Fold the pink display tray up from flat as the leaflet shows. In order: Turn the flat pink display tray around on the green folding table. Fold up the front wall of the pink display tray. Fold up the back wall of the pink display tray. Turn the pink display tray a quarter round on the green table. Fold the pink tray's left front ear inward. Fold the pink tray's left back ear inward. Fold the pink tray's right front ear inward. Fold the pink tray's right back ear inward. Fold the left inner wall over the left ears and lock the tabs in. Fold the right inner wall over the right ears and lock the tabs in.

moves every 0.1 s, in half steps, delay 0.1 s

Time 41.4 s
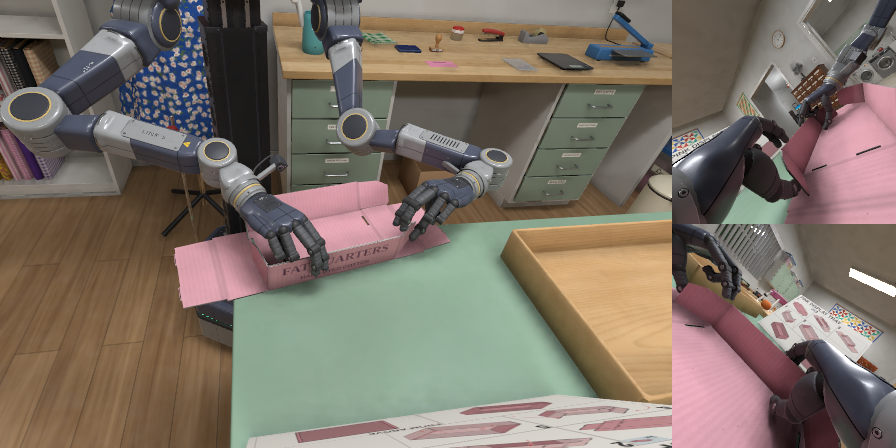C539 R492622366541582460561443445049t515520623i524587625m506582625r490540568l479539560e377586405 L535616390445567450551574544057t514489624i524417625m507417625r490460566l478461559e511608459

Rt500479501i500494500 L428500487e443514505
Rt500477500i500494500r500499497 L437500468e457502498
Rt500475500i500494500r501499498 L452502455t502499501e475494493
Rt500474499i500494500 L467504450
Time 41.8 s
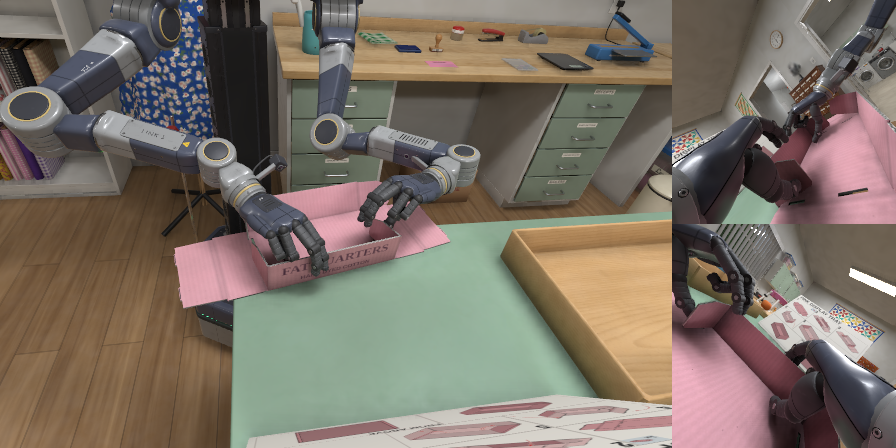C539 R492621366541582461561443445049t515519624i524585625m506582625r490539567l479539560e377585405 L520615386445567451551574544058t514490624i524417625m507417625r490460566l478461559e501610459

Rt500472499r501500498 L482504456
Rt501471499r500500498 L492504467t501498500
Rt501470499i501495500 L498502480
R501530504t502469498 L500500490
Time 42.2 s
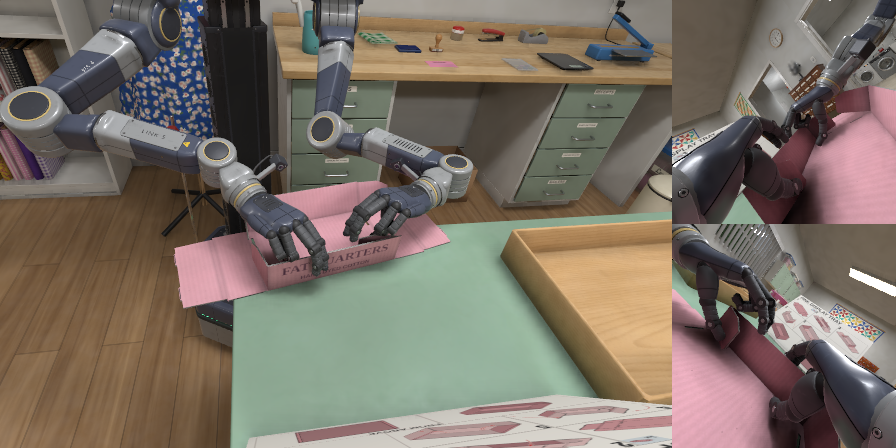C539 R493621366541582461561443445049t514518624i523583625m506582625r490540565l479539560e377585405 L516616377444567451550574544057t516489625i524417625m507417625r490460566l478461559e501607457

Lt499499499
Rt502467497 L501500502
Rr500501500 L507498527t498500499
Rt503467496 L515494560t498500500
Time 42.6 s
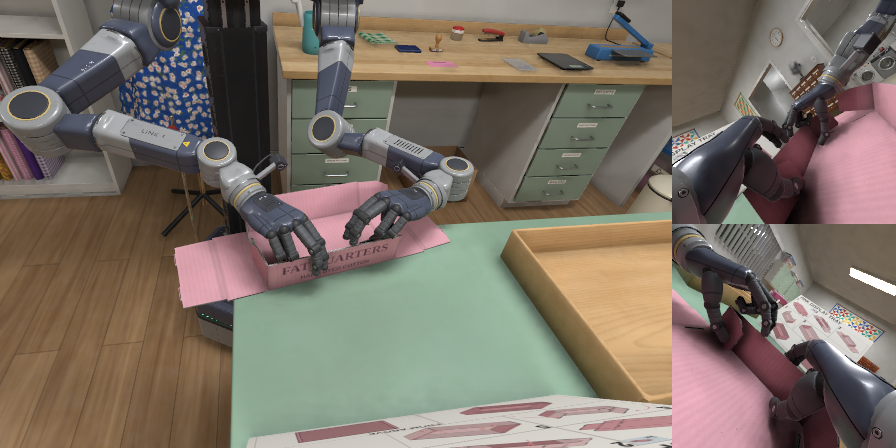C539 R493621366542582461561443445049t514518624i524582625m506582625r490539565l479539560e377585405 L516616378444567451550574544056t516488624i524417625m507417625r490460566l478461559e501608458

Rt504469497r500501501 L539482588
Rt504471497 L569468606e540528533
Rt505474498 L583466616t500501500e567536548
Rt505477498i500496500r500500501 L578474619e579544569
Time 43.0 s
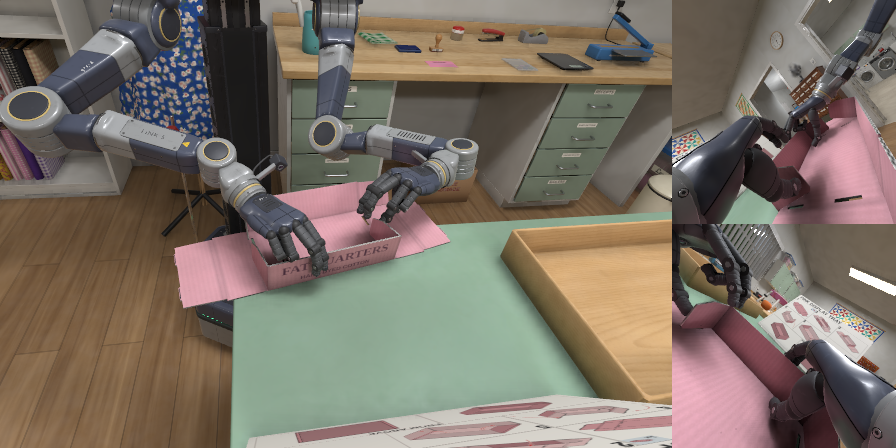C539 R492621365541582461561443445050t515517623i524583625m506582625r490540565l479539560e377585405 L527611397445567450550574544056t515488624i524417625m507417625r490460566l478461559e508615466

Rt505479498r500500501 L552488620e566552595
Rt506481499r500500501 L516504618e538554610
Rt506483499 L482518590e505546601
L460530552e481534581
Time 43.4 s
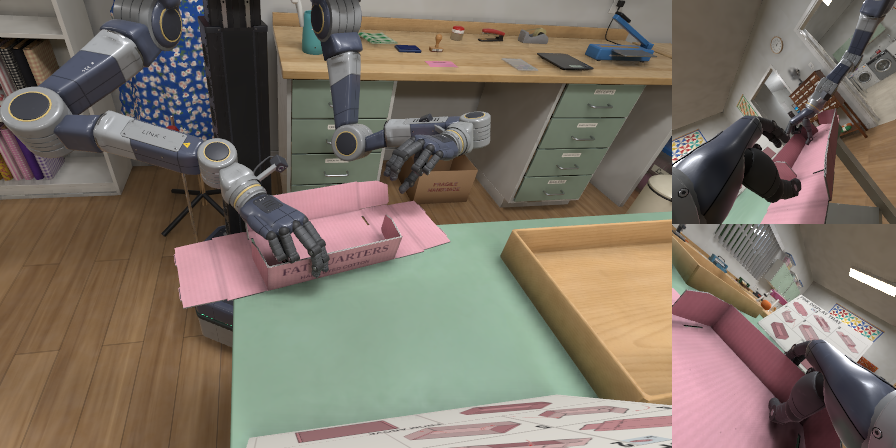C539 R492622365541582460561443445052t516516622i524584625m506582625r490541566l479539560e377586405 L535610422445567450551574544057t515489624i524417625m507417625r490460566l478461559e516626487

L455534512e477522558
Ri500493500 L457530484e480512534
Rr500499500 L478518462
Rt504484500i499492500 L505504448
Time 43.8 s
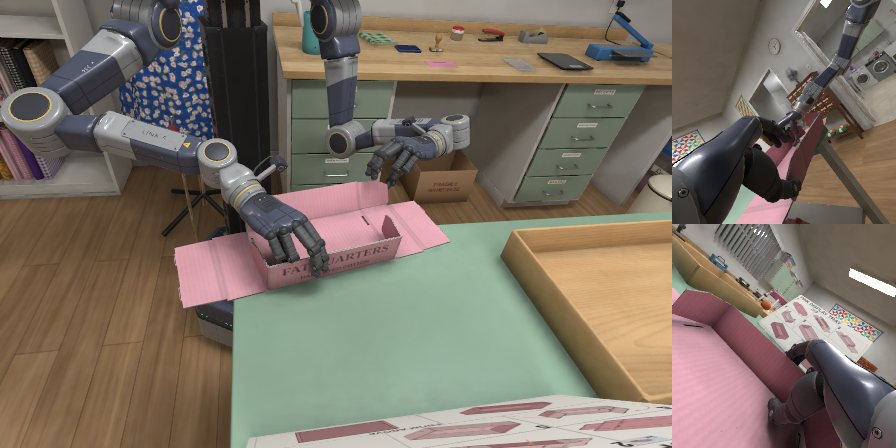C539 R492622365541582460561443445053t517516621i524585625m506582625r490541566l479539560e377586405 L527615425445567451550574544057t515489624i524417625m507417625r490460566l478461559e512629495

Rt503484500 L507490437
Ri500491500 L494478429
Ri500491500 L474476431t499499500
Rr500499499 L453482440
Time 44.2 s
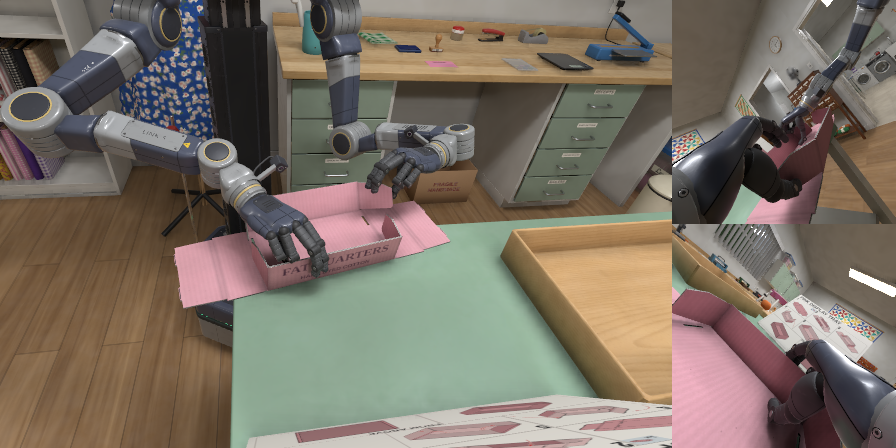C539 R492622365541582460561443445053t517515621i523584625m506582625r490541567l479539560e377586405 L527614411444567451550574544058t516490624i524417625m507417625r490460566l478461559e516626488

Rt502485500i500491500 L439494457
Ri500490500 L432502476
L435508494t499498500
Rt501485501 L442512508t500498501
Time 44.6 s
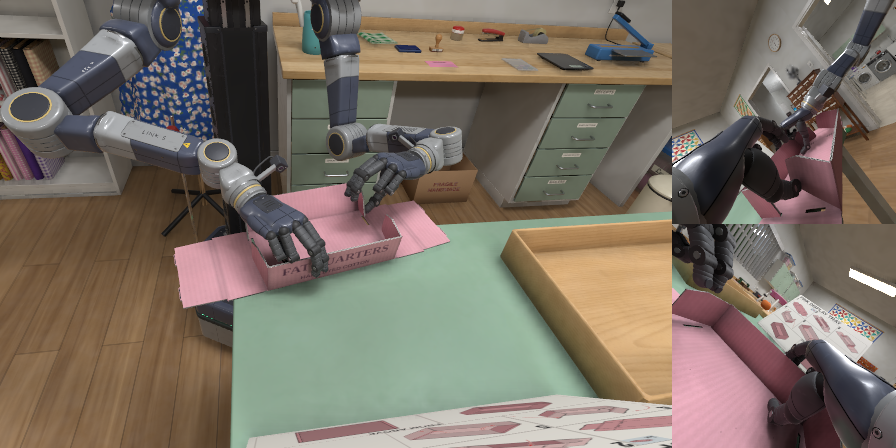C539 R492622365541582460561443445054t517515621i524584625m506582625r490540566l479539560e377586405 L513612401445567451551574544058t514490624i524417625m507417625r490460566l478461559e511627489

L457514515
L471512515
R502528506t501485500 L484508511
Rt500485500 Lt501499500
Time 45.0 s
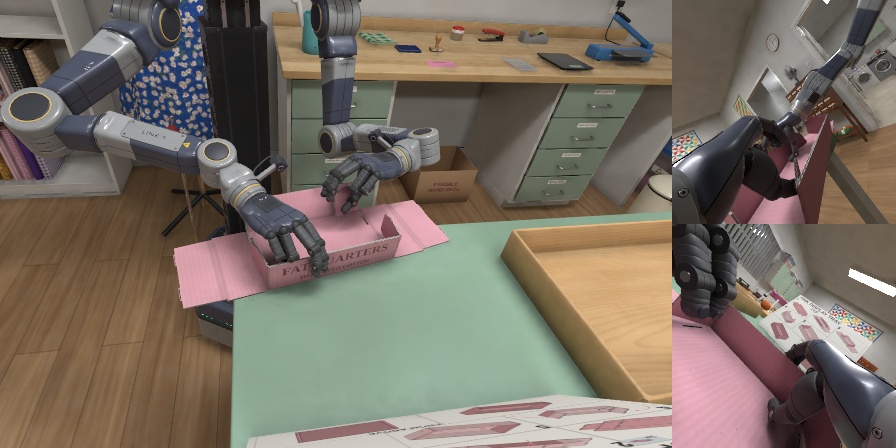C539 R492621365541582460561443445053t517515621i524583625m506582625r490540566l479539560e377586405 L505615404445567451550574544056t514489625i524417625m507417625r490460566l478461559e507629494

Ri499491499 Lt502499499
Rt500486500 L501500497
Rr501499499 L513486484
L532464466t501501500
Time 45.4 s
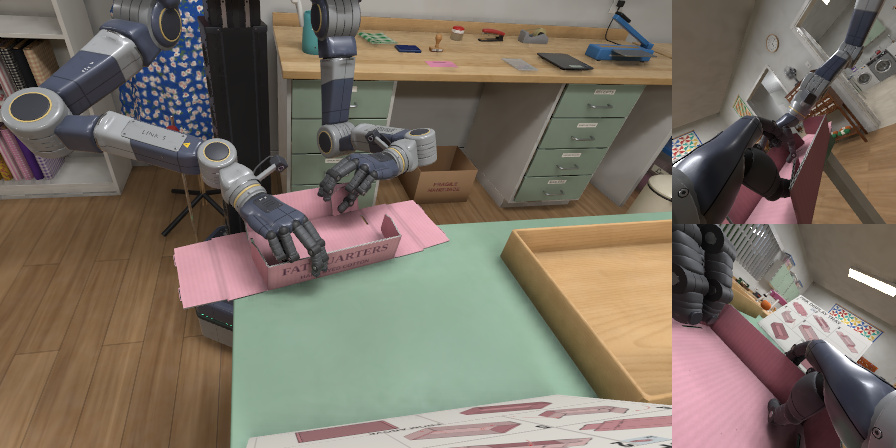C539 R492621365541582460561443445053t517515621i523582625m506582625r490540566l479539560e377586405 L504615404445567451550574544055t515488624i524417625m507417625r490460566l478461559e507629494

Rt499486500i500492500 L525446458507488495500
L503436462512472489500
Rr500499499 L491450477509472489500t500501500
L494476492
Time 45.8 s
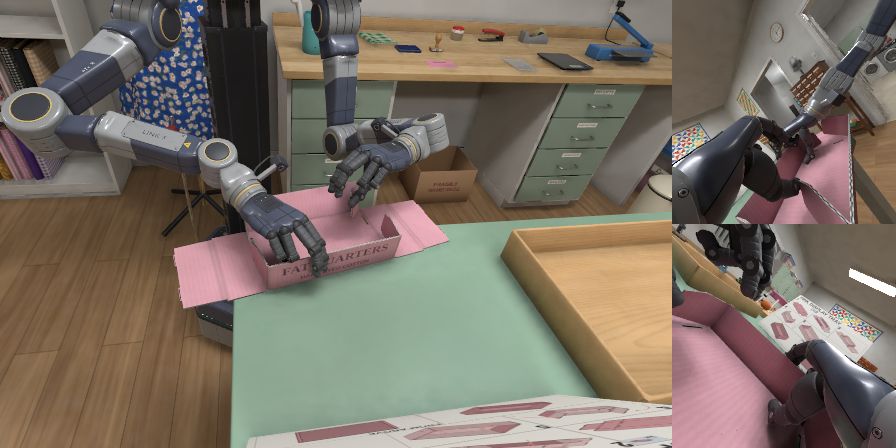C539 R493621365541582460561443445053t516514621i523582625m506582625r491540566l479539560e377586405 L508603396454572448548569554056t515488624i524417625m507417625r490460566l478461559e510626486

hold
Ri500493501
Rr499500499
L497498499504490499500t500507500i500493500m500494500
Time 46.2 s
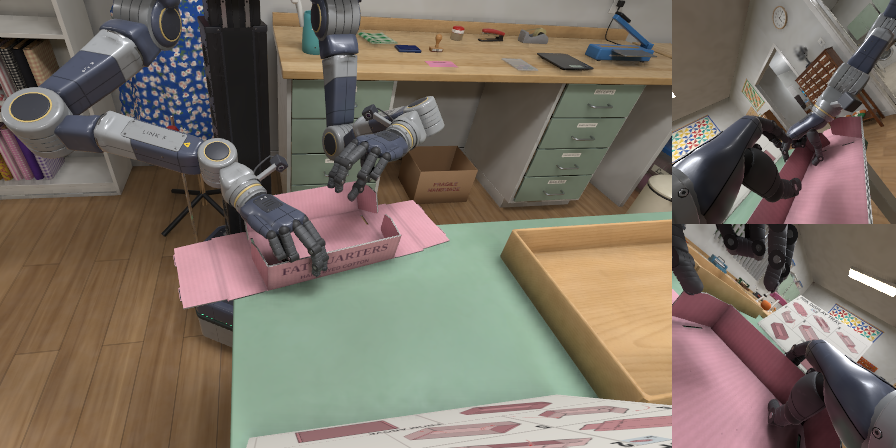C539 R493621365541582460561443445054t516514621i523582626m506582625r491540566l479539560e377586405 L508602395457573447547568556057t515489624i524417625m507417625r490460566l478461559e510626486

L488490496514468493500t500515500i500485500m500485500
Ri500492500r500499500 L482486495523452487500t500522499i500478499m500478500
L481490501526446489500
L483498504530446494500
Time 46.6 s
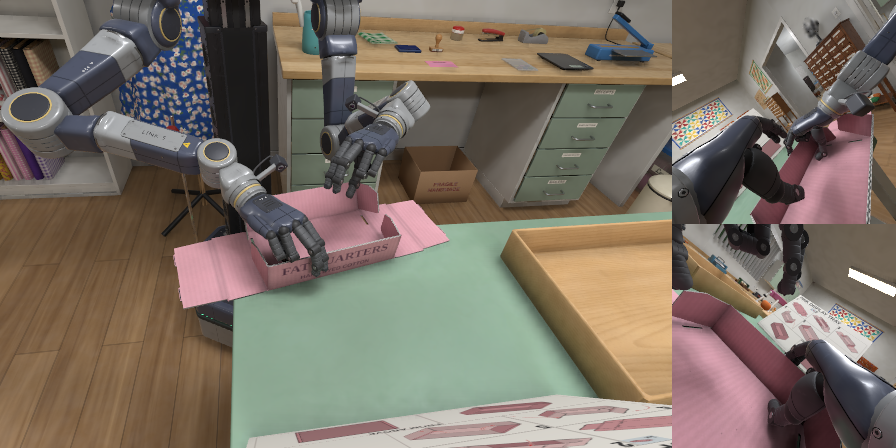C539 R492621365542582460561443445054t517514621i524583626m506582625r490540566l479539560e377586405 L506600394475582448534557575093t515507624i524398625m507399626r490460566l478461559e507627488

Ri500492499 L486508507532446497500
L487512509533446499500
L488514511534446500500
L488516511534446500500
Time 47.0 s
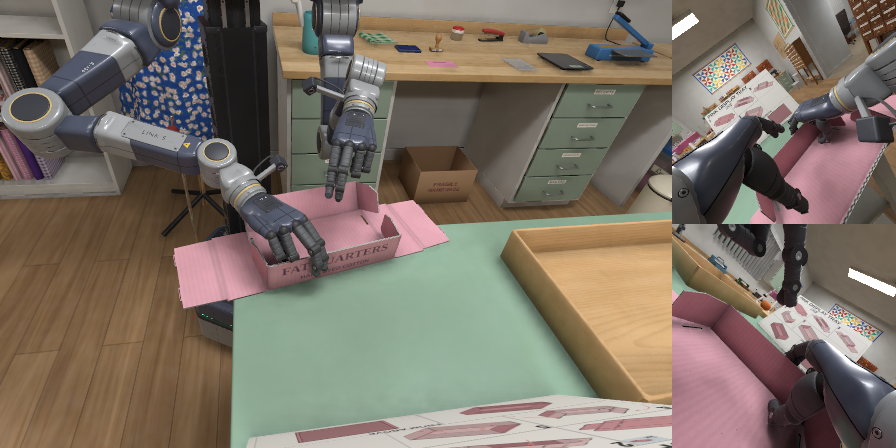C539 R492621365542582460561443445054t517514621i524582625m506582625r490540566l479539560e377586405 L504602397493592461505539592096t515512623i524394624m507394625r490460566l478461559e504627486

L487516509536446499500
L488512508530452498500
L495506506520468498500
L498504504512484499500
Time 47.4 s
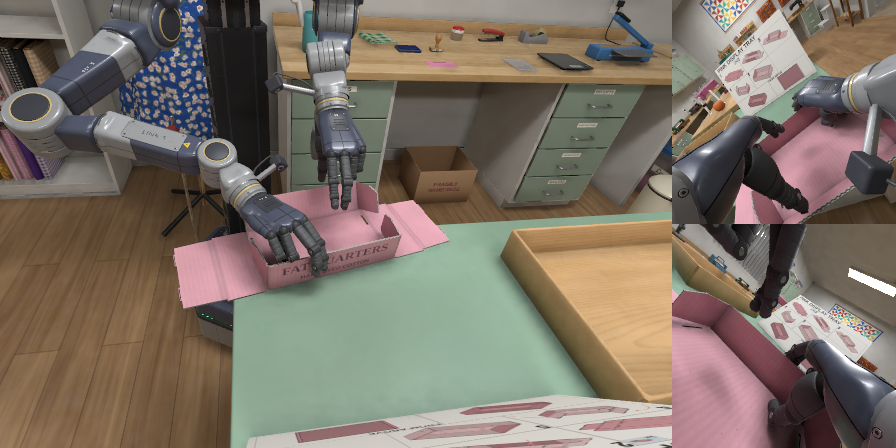C539 R492621365541582460561443445054t517514621i524582625m506582625r490540566l479539560e377586405 L501605400503599484468516593096t515512623i524394624m507394625r490460566l478461559e500622476

hold
hold
Ri500494500 L503500501500500500500t500501500m497493499
Lt499511495m497481494
